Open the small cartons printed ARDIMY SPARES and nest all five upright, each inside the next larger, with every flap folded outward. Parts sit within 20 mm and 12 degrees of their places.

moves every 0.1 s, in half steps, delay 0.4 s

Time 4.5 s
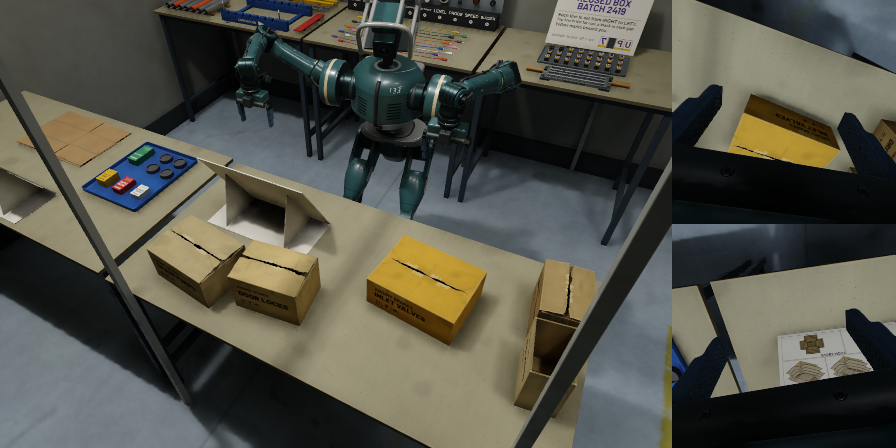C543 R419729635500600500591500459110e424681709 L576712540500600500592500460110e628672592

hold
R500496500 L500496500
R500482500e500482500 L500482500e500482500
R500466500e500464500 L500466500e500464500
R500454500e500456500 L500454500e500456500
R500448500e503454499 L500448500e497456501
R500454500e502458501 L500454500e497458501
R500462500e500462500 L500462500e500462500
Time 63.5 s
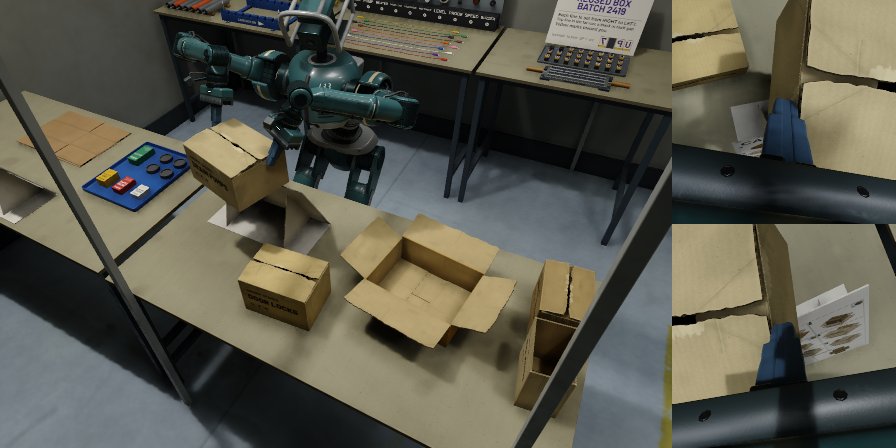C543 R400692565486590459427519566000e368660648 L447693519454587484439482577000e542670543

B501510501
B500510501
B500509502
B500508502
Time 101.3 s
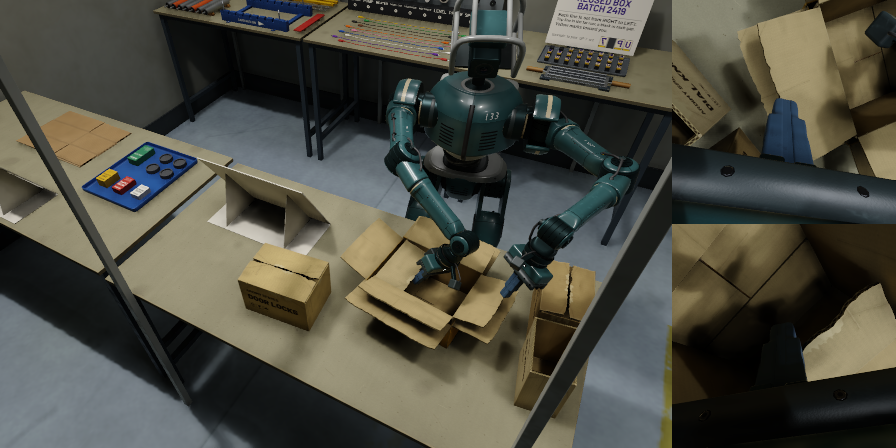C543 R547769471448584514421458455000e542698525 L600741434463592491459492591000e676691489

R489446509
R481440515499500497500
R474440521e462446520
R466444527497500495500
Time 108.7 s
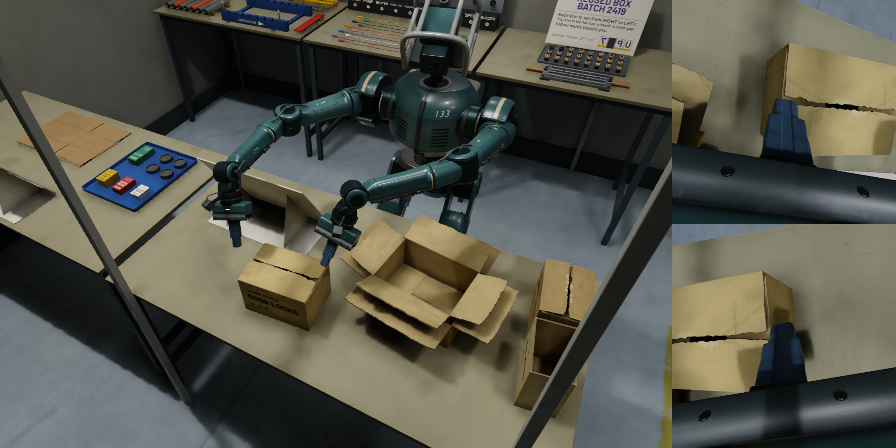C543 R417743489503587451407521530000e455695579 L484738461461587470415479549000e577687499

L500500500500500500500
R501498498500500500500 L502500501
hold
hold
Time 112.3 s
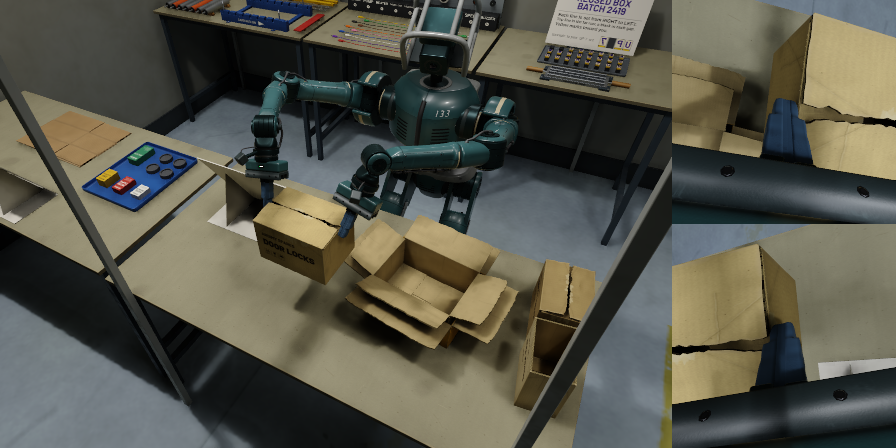C543 R448709493494588452413519545000e454671593 L499710462459587473421481558000e594672494

R583498516499510497500 L540498519504516501500
R551498506 L517498518504512501500
R527498496
hold
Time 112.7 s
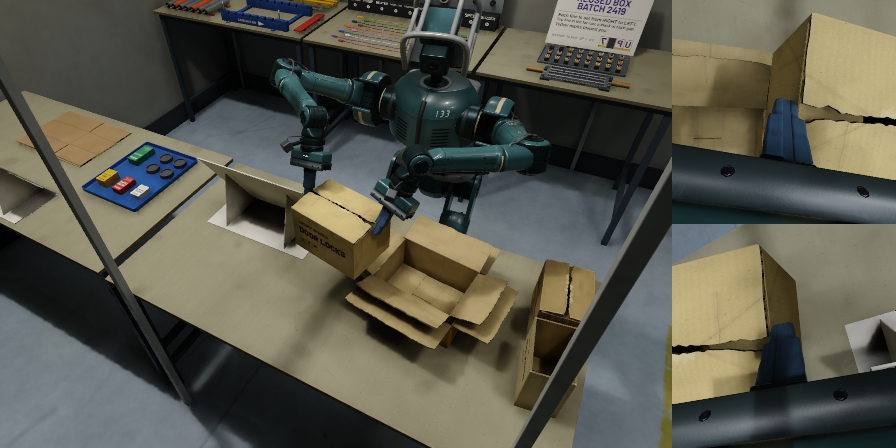C543 R475709502486587453421519559000e456664597 L520710463455587481433481572000e618673489

hold
R511496491495498496500
B500501501
B499502501
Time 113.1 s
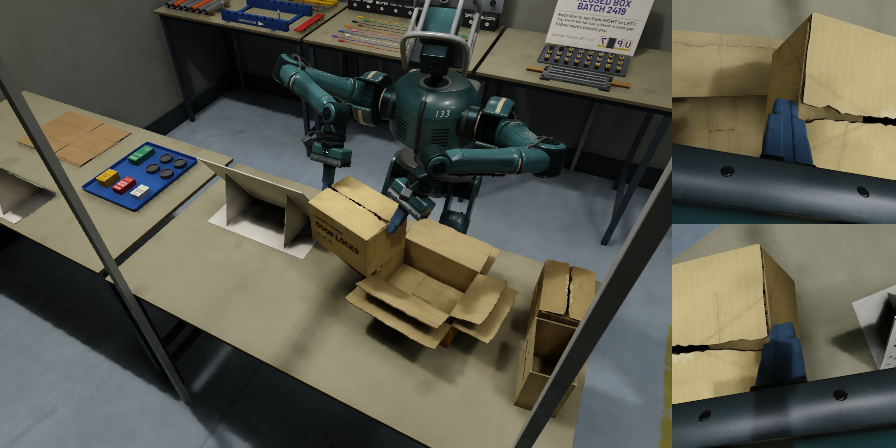C543 R485709505483588455425518564000e459660595 L528710463455588484437481576000e625674488

R513496492497496497500 B499504502
B499505504
B499506505
B498507505
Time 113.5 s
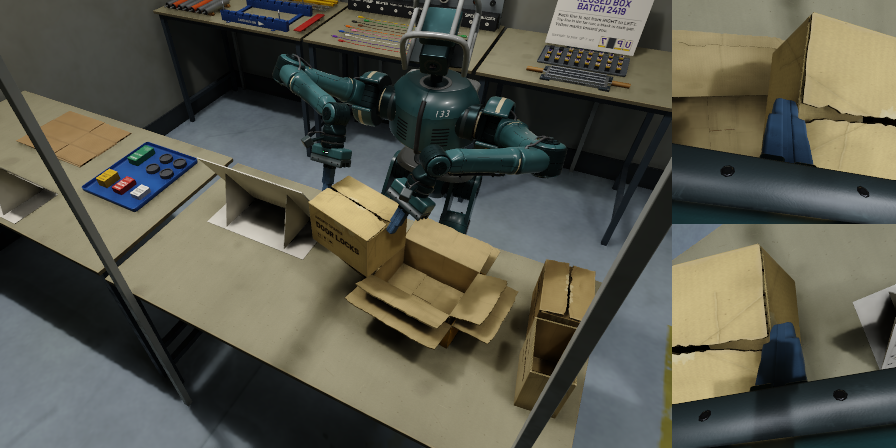C543 R485709505484588455425519564000e459660595 L528710463455588484437481576000e625674488

B498509506
B498509507
B498509507
B498510507
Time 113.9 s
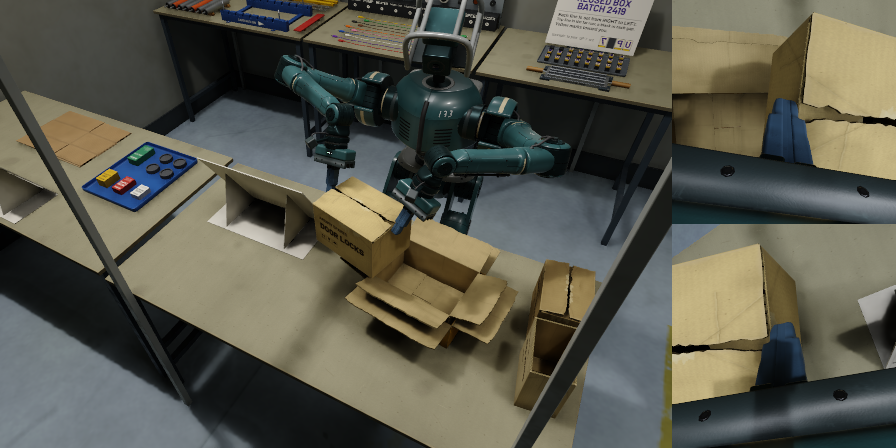C543 R488709503484588455425519563000e461660593 L531710462455588484436481575000e628674488

B498510507
B498509507
B498509506
B498508506
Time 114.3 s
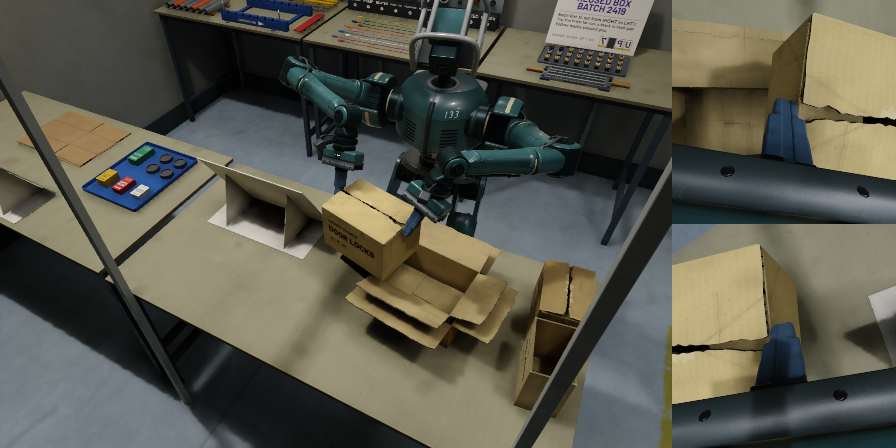C543 R494709500485588455423519561000e465660590 L538710460455588483435481574000e635674488

B498507505
B499505504
B499504503
hold
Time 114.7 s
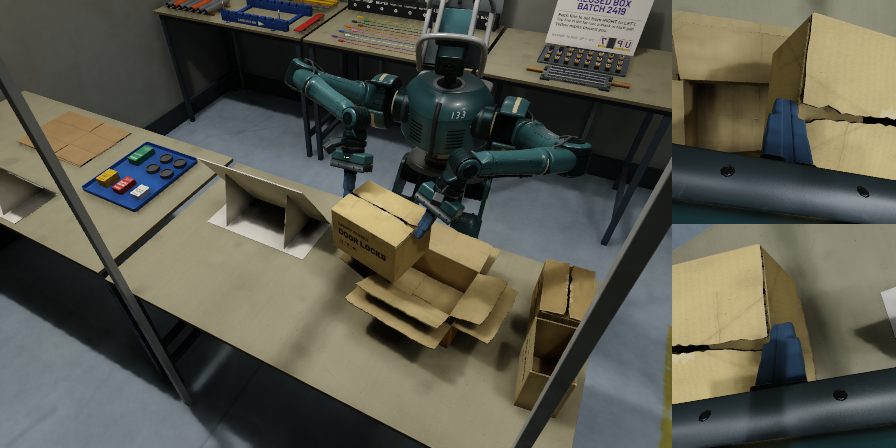C543 R501709497486588454422519560000e470660586 L545710458456588482433481572000e641674488

B500501501
B500501501
B500502502
B499504503
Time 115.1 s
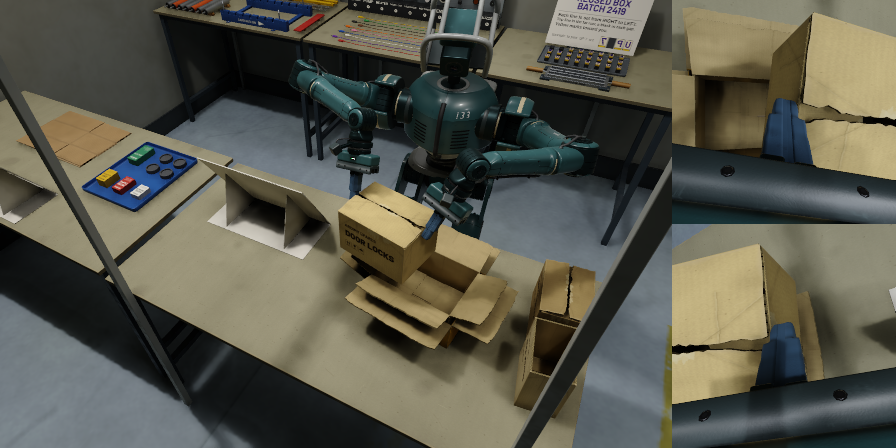C543 R504709496487588454421519559000e472660584 L550710457456588481432481571000e645674488

B499506504
B498507504
B498507505
B498508506
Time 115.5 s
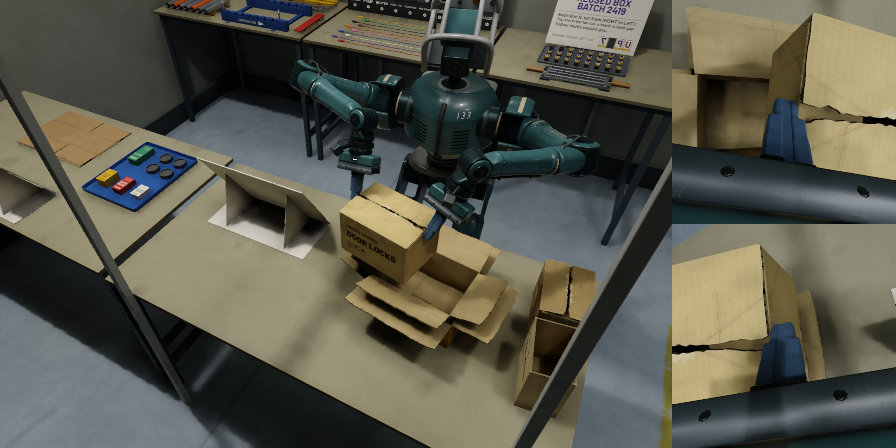C543 R505709495487588454421519558000e473660583 L551710457456588481432481571000e646674488

B498509507
B498510507
B498510507
B498510507
